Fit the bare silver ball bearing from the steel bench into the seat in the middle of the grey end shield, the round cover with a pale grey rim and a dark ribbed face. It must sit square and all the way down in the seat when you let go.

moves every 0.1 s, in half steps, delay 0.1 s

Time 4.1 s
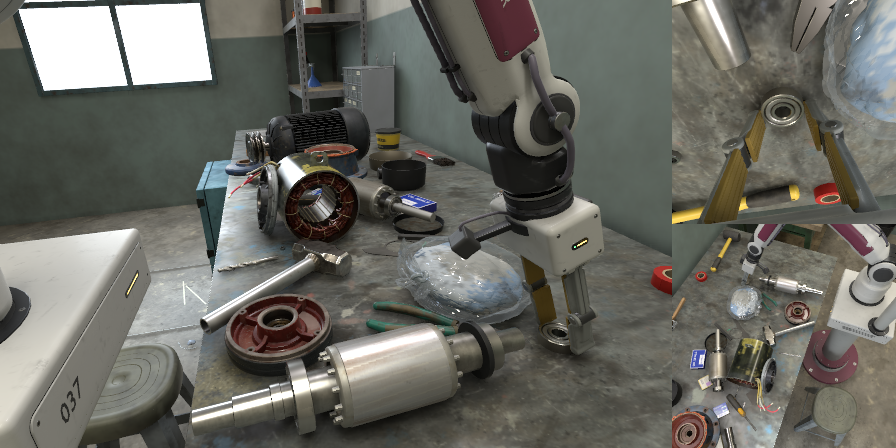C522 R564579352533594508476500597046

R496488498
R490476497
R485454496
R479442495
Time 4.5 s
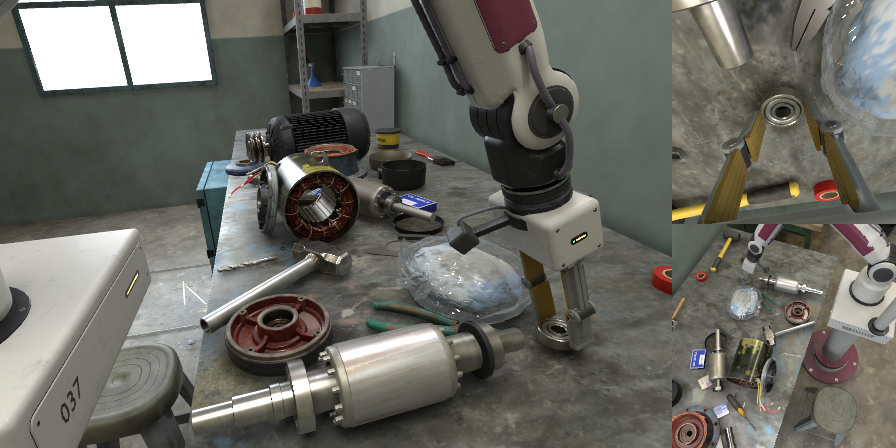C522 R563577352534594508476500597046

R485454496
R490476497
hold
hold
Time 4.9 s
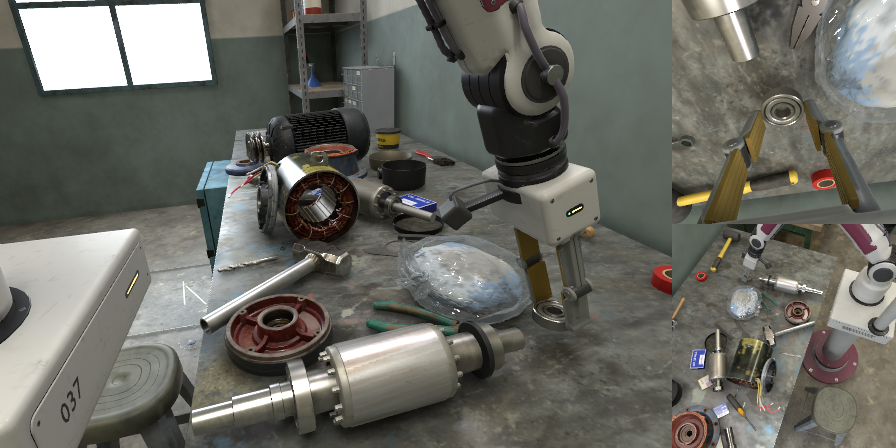C522 R561570351533594508476500597046

hold
R493482515502496493500
R487464532504492489500
R472442553504486482500
R462432566503482478500
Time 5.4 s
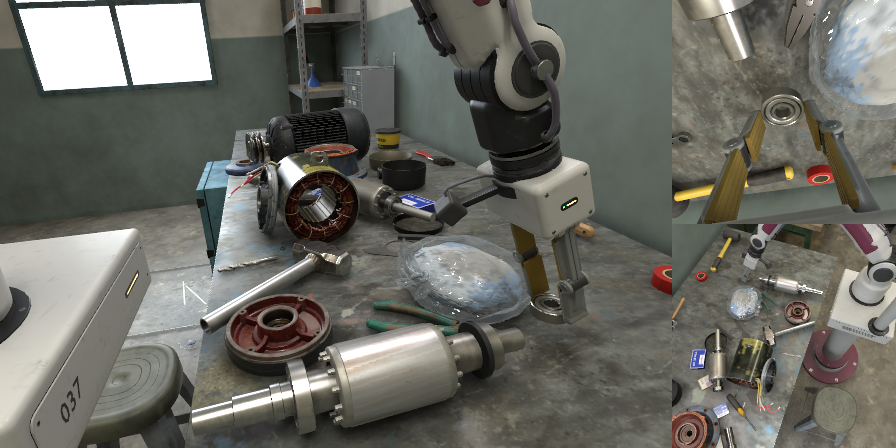C522 R560567353536593510474500597046

R448422578503476473500
R439422585503472473500
R432424593500470473500
R429430600500470473500
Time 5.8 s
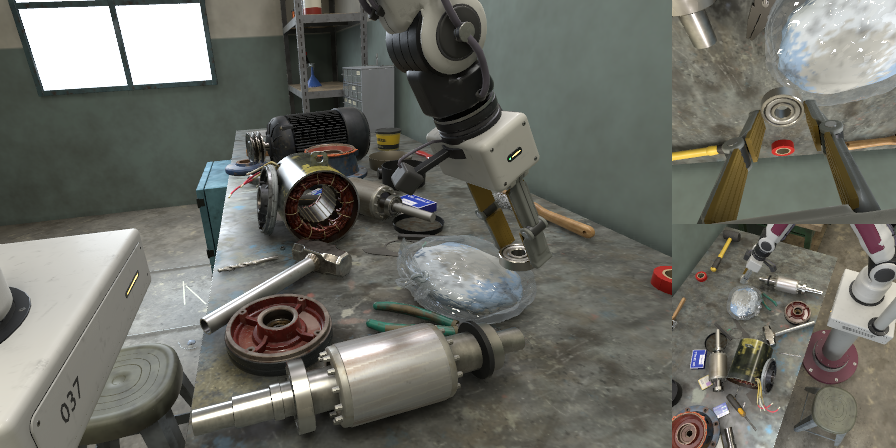C522 R551553367549585518460504591046

R428436601497468472500
R426438602497468472500
R424442603499468471500
R423444604500468473500
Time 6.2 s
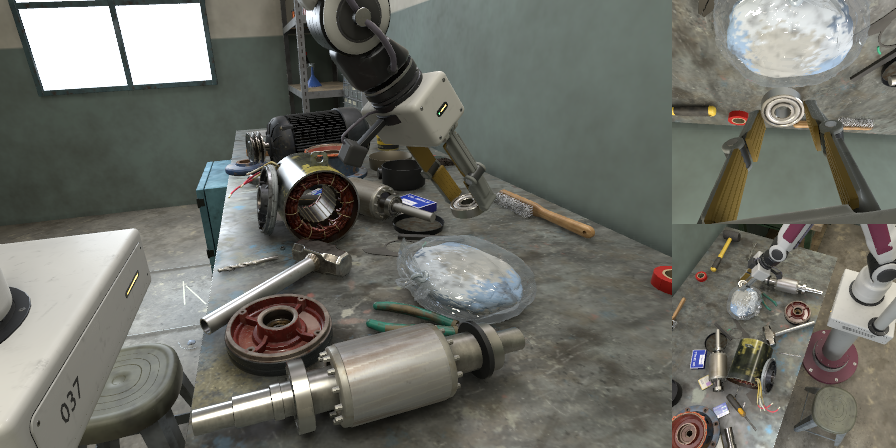C522 R540543383558577526446512583046

R422448603500468473500
R422450603499468471500
R419454602499468471500
R416454602497468470500
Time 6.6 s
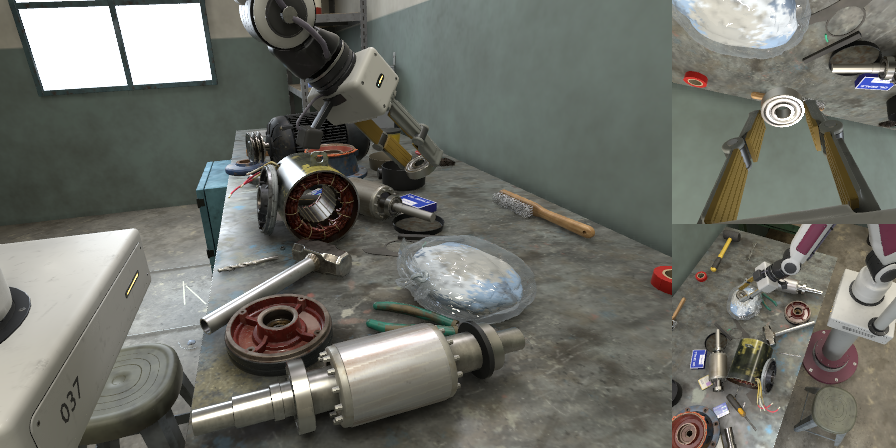C522 R526534401564567537435523572046

R411458598497470470500
R407462596496470468500
R403468594495472466500
R401472591494472465500
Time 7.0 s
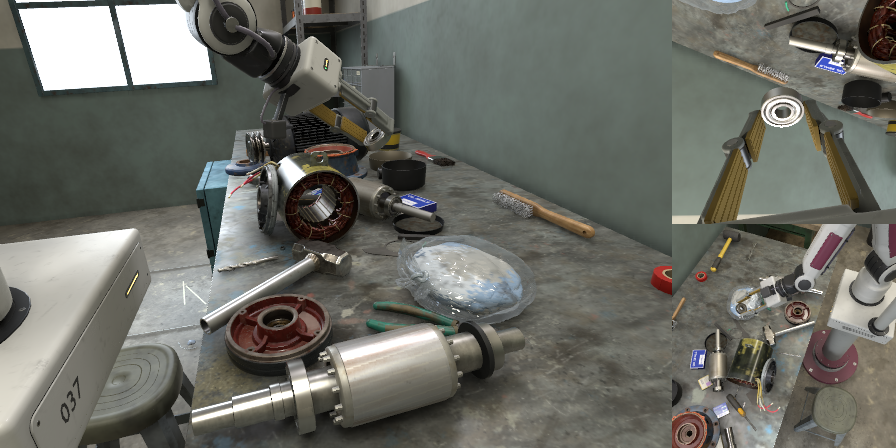C522 R508525420569554549428540557046

R396480584491474464500
R391486578490474463500
R388492570489474461500
R386500562487476462500
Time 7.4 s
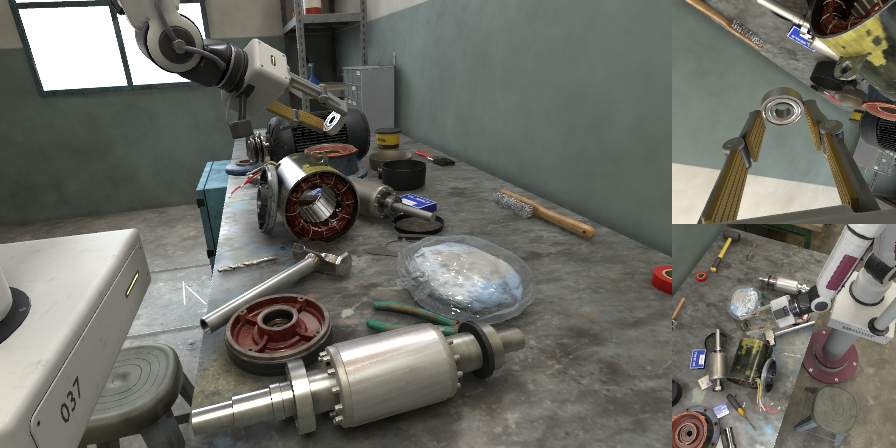C522 R490522435571541557431559543046

R388508553486478461500
R387516546484478462500
R388524540483478460500
R389530535483480460500
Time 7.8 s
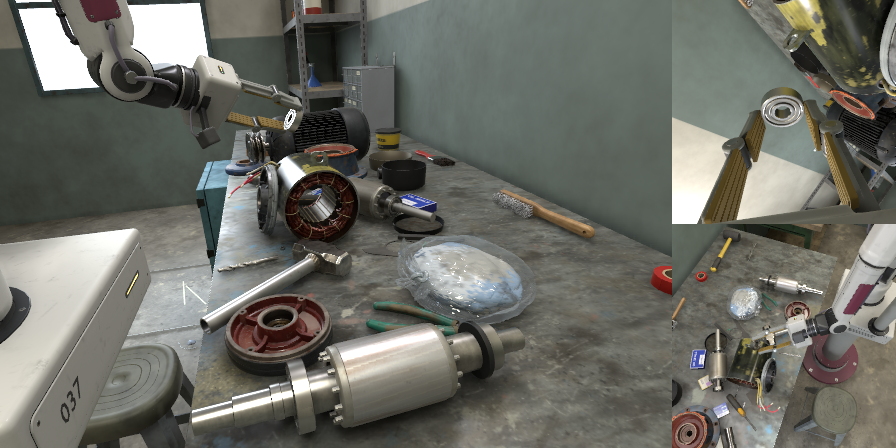C522 R470523444571530564442577528046

R393540530483480460500
R395552523481482461500
R403568517480482463500
R413584514475486463500
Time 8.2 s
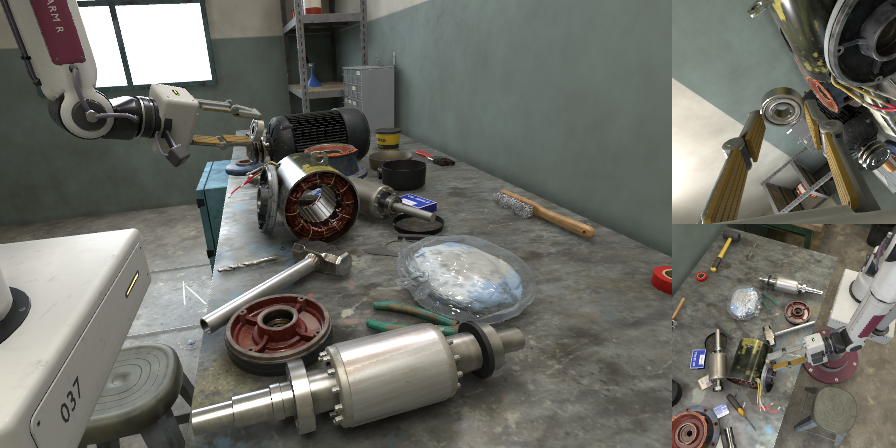C522 R453529449570522568458589515046

R437604509473492467500
R461618504471500471500
R490616497472506479500
R511602494477512485500
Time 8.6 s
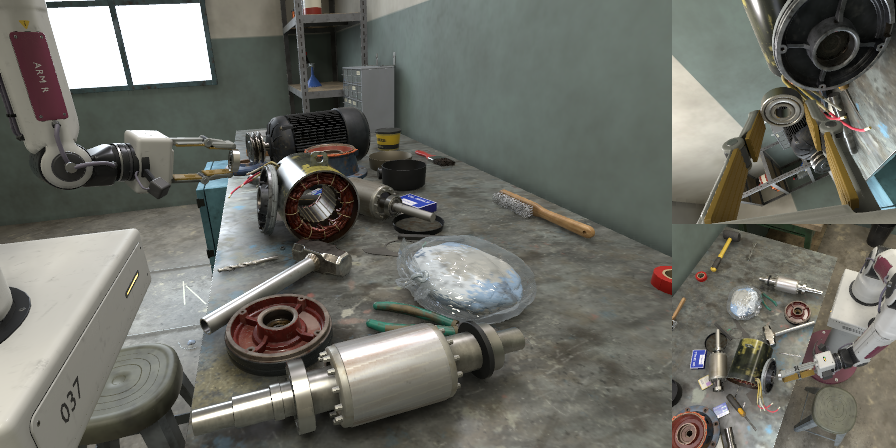C522 R441549451571518568479598496046

R522582493480514493500
R522562493486514498500
R516536495
R508516497496504501500
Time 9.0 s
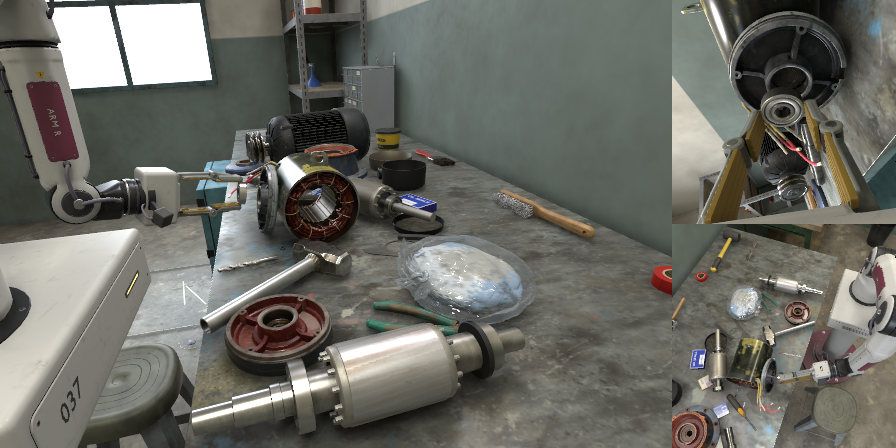C522 R444562450577521561483598487046

hold
R500500500
hold
R503500500
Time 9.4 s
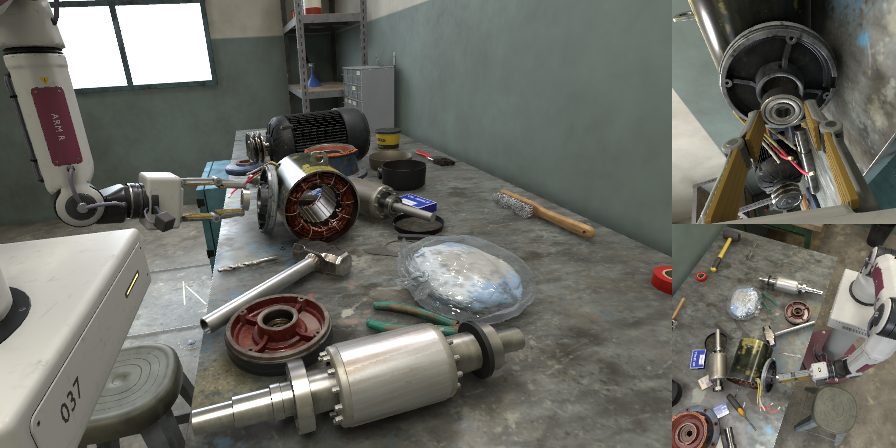C522 R445564449577522559483597486046

R508500504499500498500
R516502508496498498500
R520504510493498498500
R520504507490498497500
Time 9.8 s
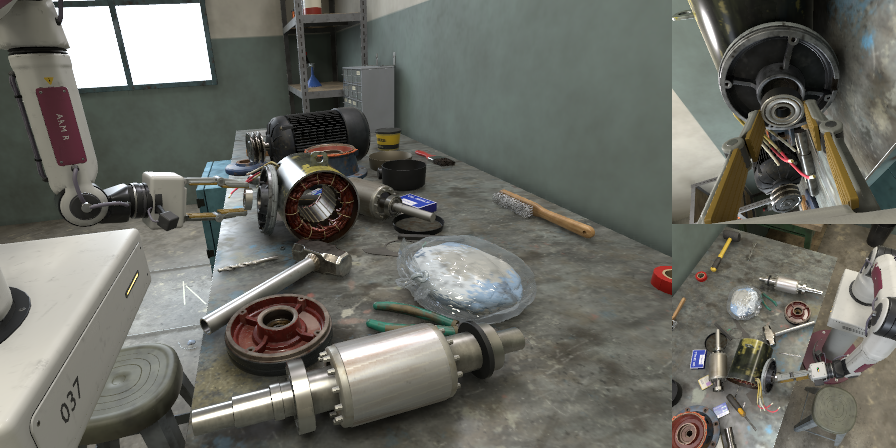C522 R447564451577523559484597484046

R516502505488498497500
R512502503488496497500
R507500502490498497500
R503500500
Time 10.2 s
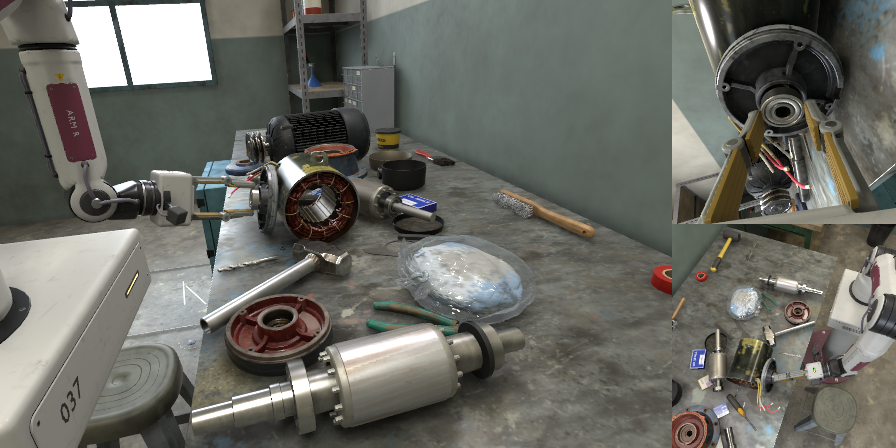C522 R449565451577525559486596477046

hold
hold
hold
R503500500493498498500
R503500500486496495500
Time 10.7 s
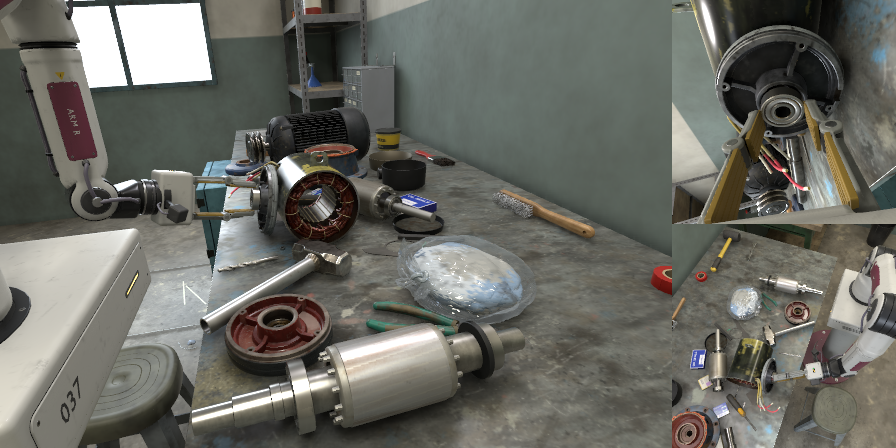C522 R449565451577526558486596476046

R503500500482496496500
R503500500481496494500
R503500500481496494500
R503500500481496494500
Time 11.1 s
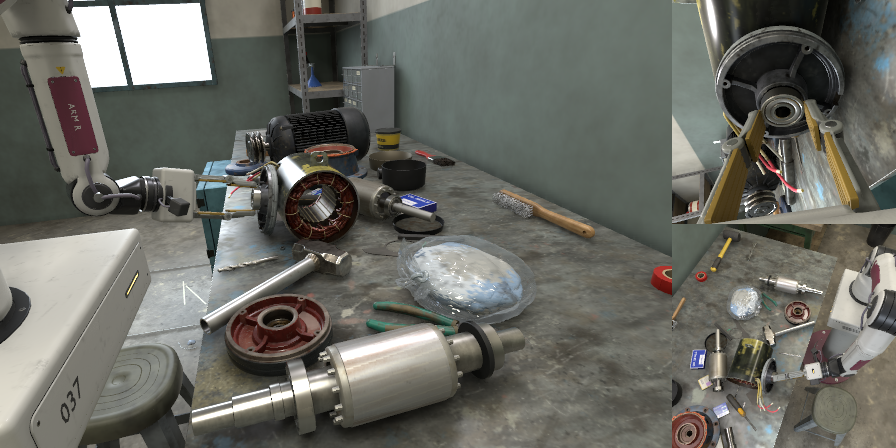C522 R450565451576529557489594467046

R501500502481496494500
R503500500481496494500
R503500500482496493500
R503500500482496493500
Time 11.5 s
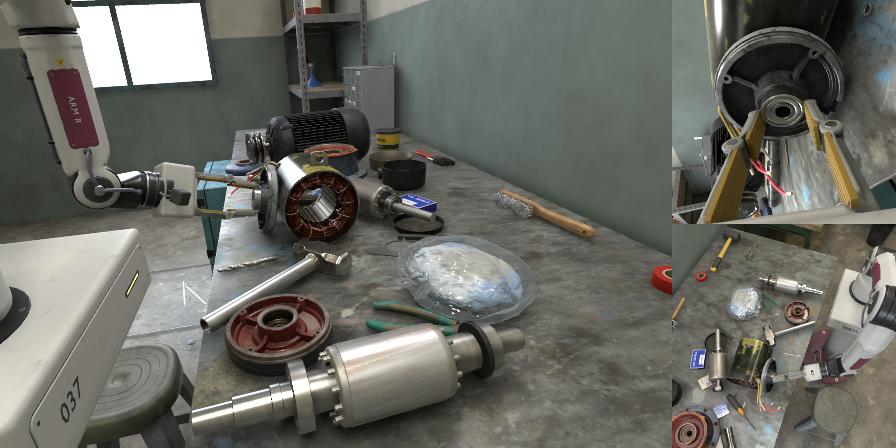C522 R450565451576533556493589456046

R501500502482496493500
R503500500481496494500
R503500500482496496500
R503500500482496496500
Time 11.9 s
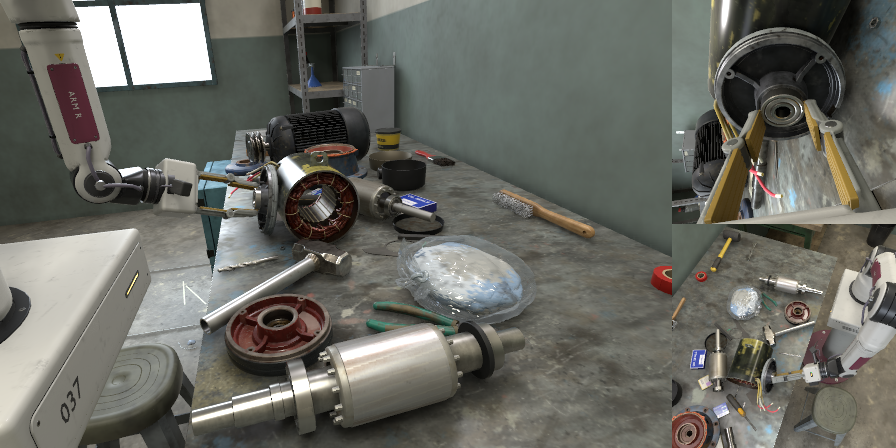C522 R451565452576536553498584446046

R503500500481496494500
R501500502482496493500
R500500500488496497500
R500500500
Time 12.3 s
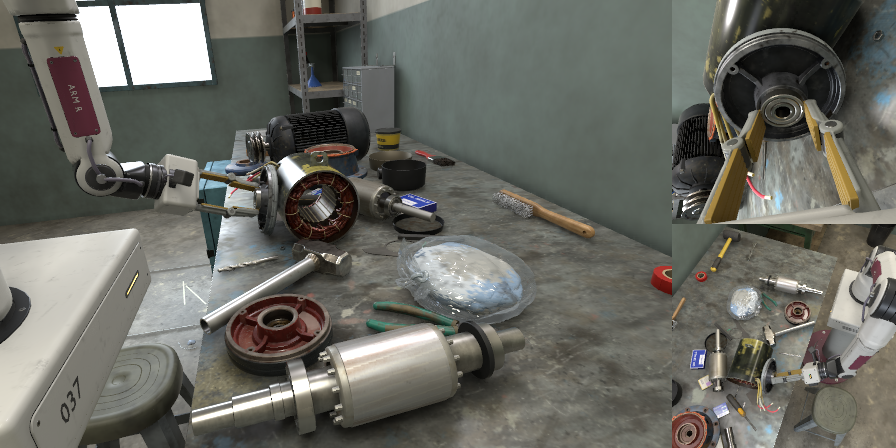C522 R451565452576540551502577436046

hold
hold
R500500500500500500510
hold
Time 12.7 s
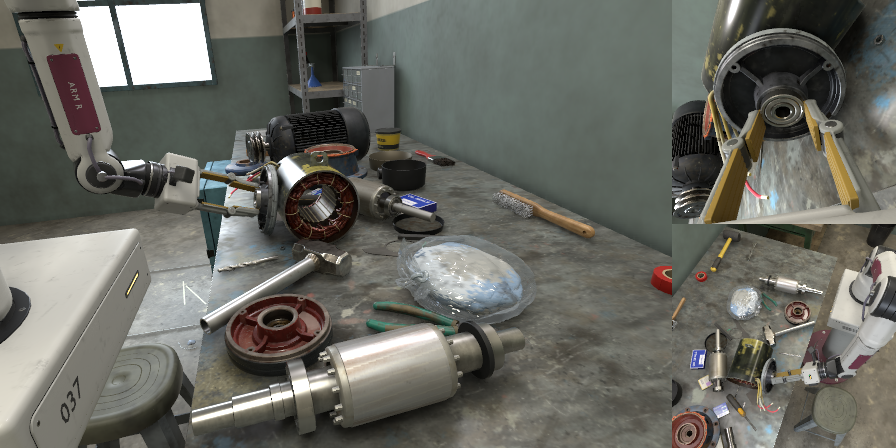C522 R451565452576541551503576435046

hold
hold
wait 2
R494498499500504497500
R485496496501510492500
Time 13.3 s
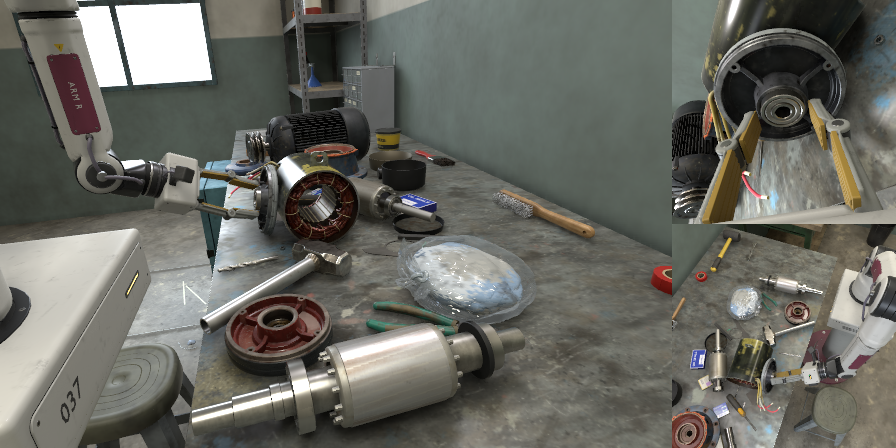C522 R451565452576541551503576435056

R482496496501516484500
R485498496501526477500
R493500498501532472460
R500500500500534470460
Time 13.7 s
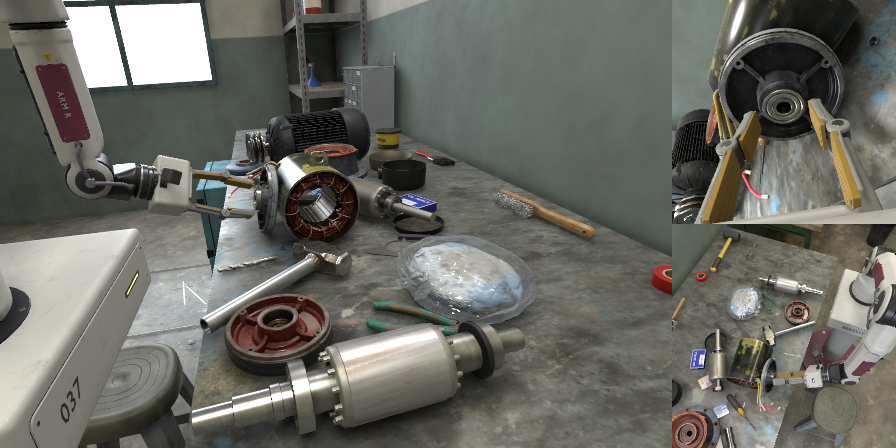C522 R449565451583535544503576435056

R504502499501528474460
R503502500501518484500
R502500499501508494460
R500498500502502499480
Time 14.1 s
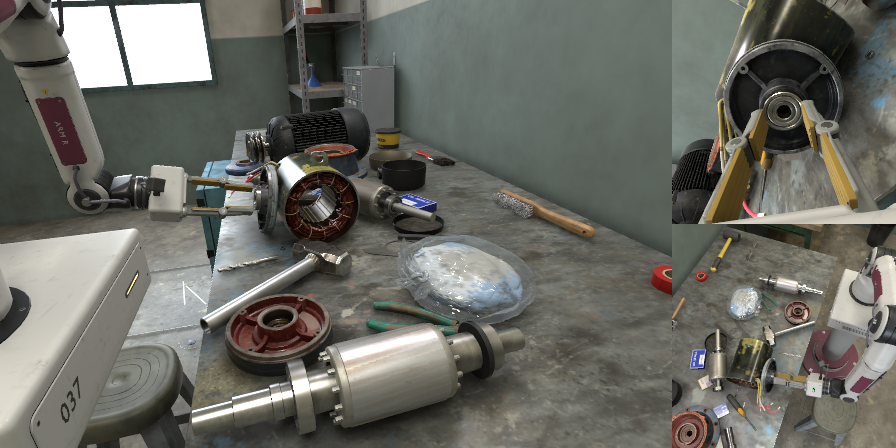C522 R449565451594521528503576435017

R500500500
hold
hold
hold
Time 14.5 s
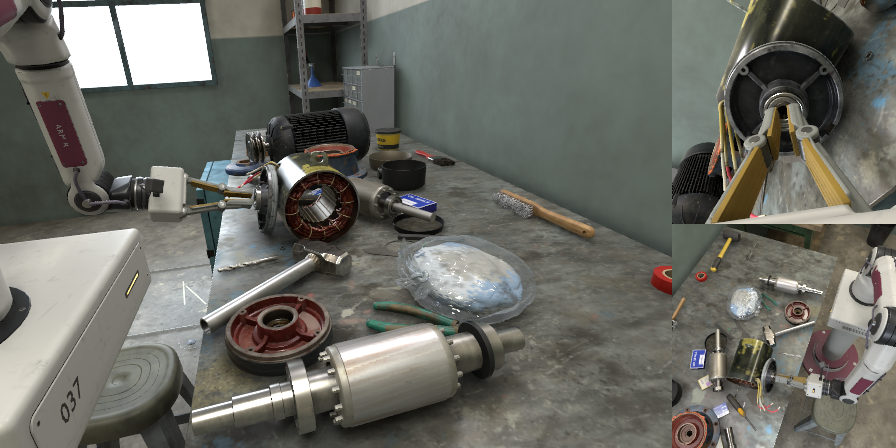C522 R449565451594520528503576435006

hold
R503500500
R507502502
R510502503
R512504503
R512502503
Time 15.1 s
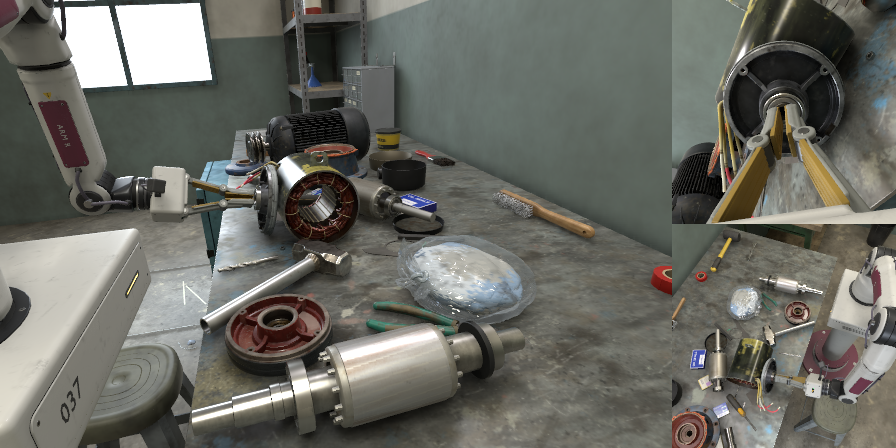C522 R450565451594521528503576435006

R512502503
R512502503
R512504503
R512504503
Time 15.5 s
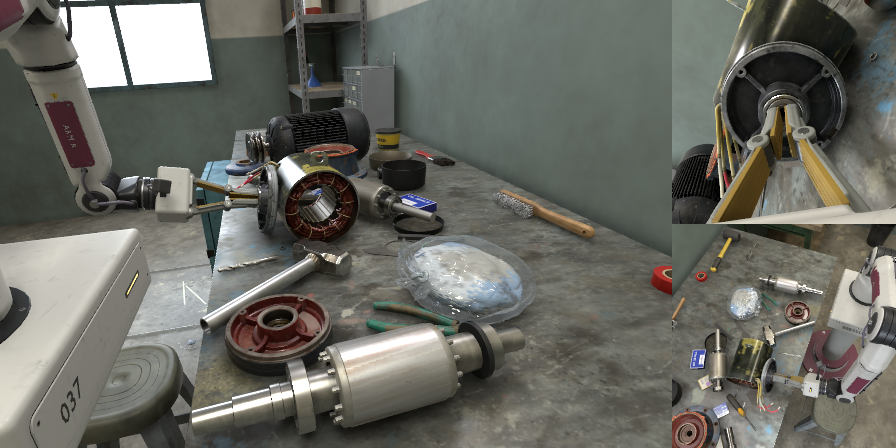C522 R452566452594521528503576435006

R511502504
R512502503
R515502507
R500500500
hold
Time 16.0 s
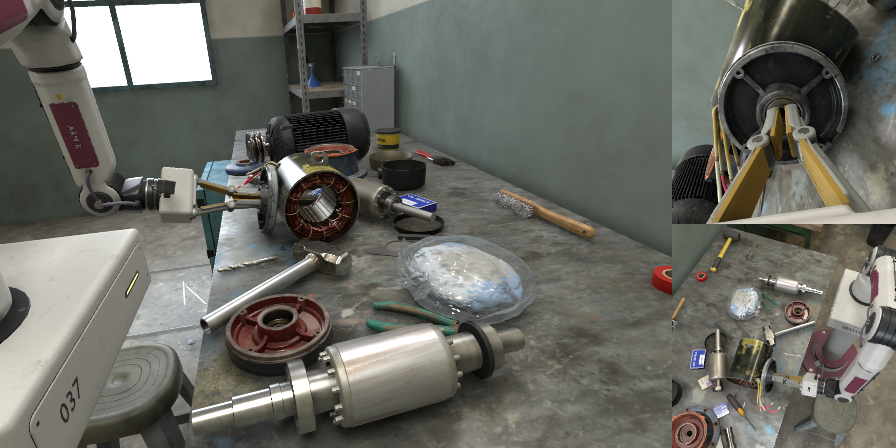C522 R453566452594521528503576435006

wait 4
R485494496498500504500
R471488491496500511540
R456478488492500523540
R449468485489500533540
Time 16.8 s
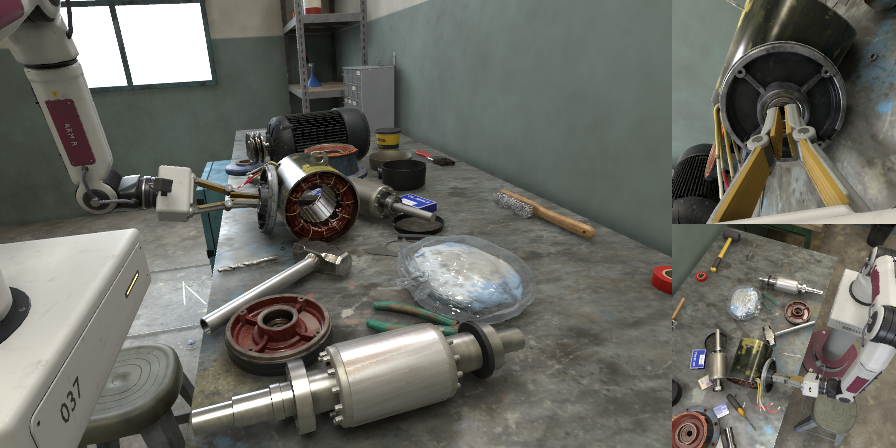C522 R451565452593523528501575434006

R445448486489500538540
R447436485489500538540
R462448489492500526526
hold
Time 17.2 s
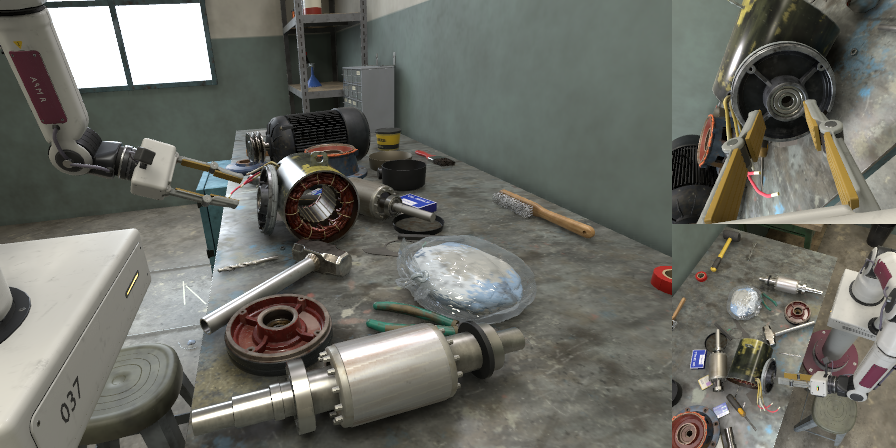C522 R442557449586543526486570430046

R494494499
hold
R500500500
hold
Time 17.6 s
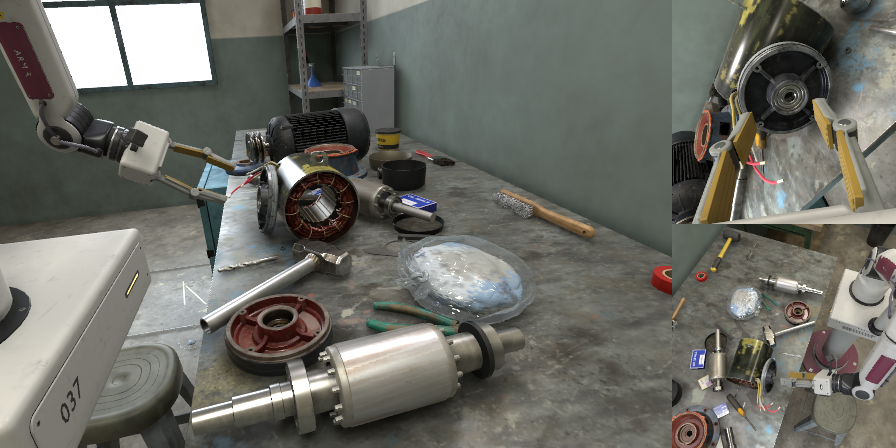C522 R440554448584548525483568428066

hold
hold
hold
hold
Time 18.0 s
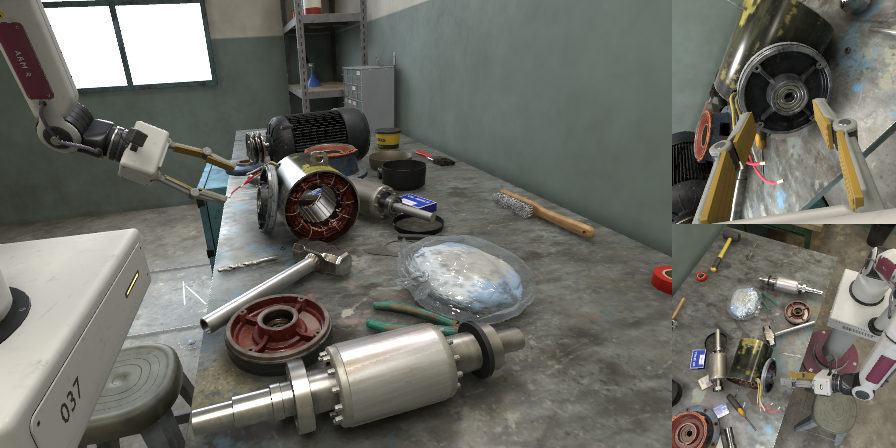C522 R440554448584548525483568428066

hold
hold
hold
hold
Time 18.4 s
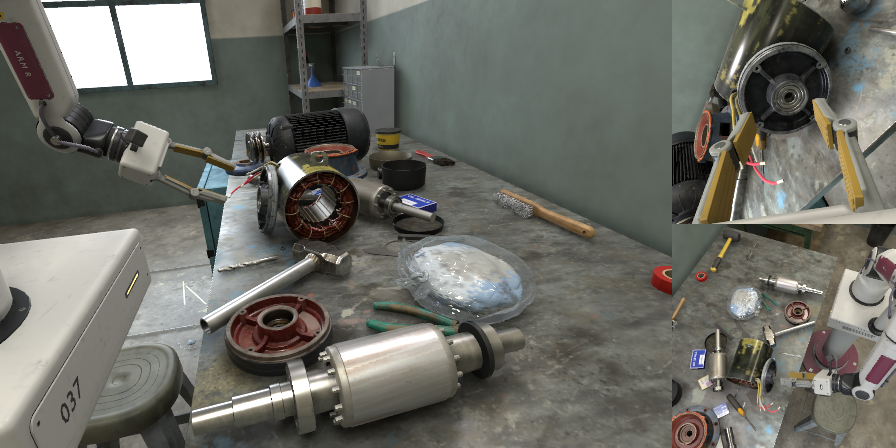C522 R440554448584548525483568428066

done
